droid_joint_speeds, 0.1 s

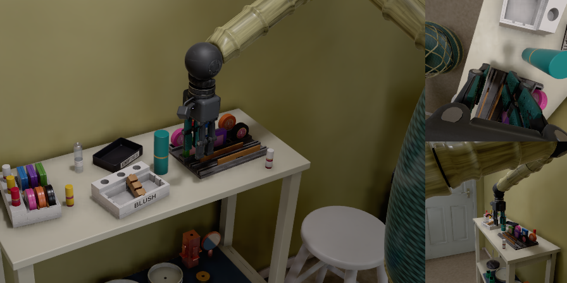R joints 111 29 60 108 103 67 1, 689 -40 95, 0 0 -100, 94 -34 0, 36. Torso joints 607. Base. Camera -4 1143 953, 41 -75 -52, -85 -52 6

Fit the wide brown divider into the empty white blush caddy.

[-0.09, -0.41, 0.12, -0.31, 0.12, 0.05, -0.10, 0.68, -0.001, 0.000, 0.000, 0.00]
